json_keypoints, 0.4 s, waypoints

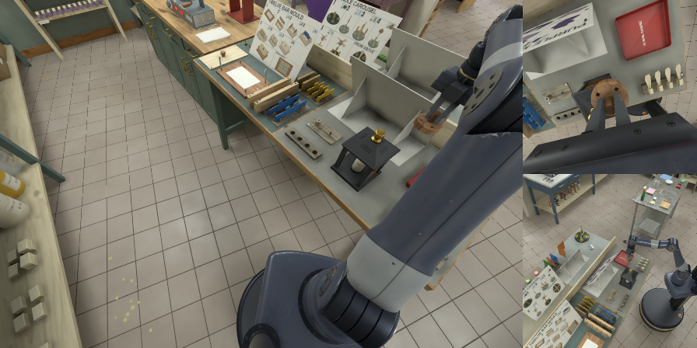R 568 -216 1168, 1 2 -100, -69 -72 -2, 18. Base. Camera 9 167 1590, 53 11 -84, 21 -98 0
{"arm": {"points": [567.3, -218.1, 1287.8, 581.3, -202.5, 1168.2, 555.2, -229.6, 1167.5]}, "base": [0.0, 0.0, 0.000]}

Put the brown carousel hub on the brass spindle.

{"arm": {"points": [519.8, -280.1, 1289.1, 528.6, -272.6, 1169.2, 513.2, -285.6, 1168.9]}, "base": [0.2, 0.1, 0.000]}
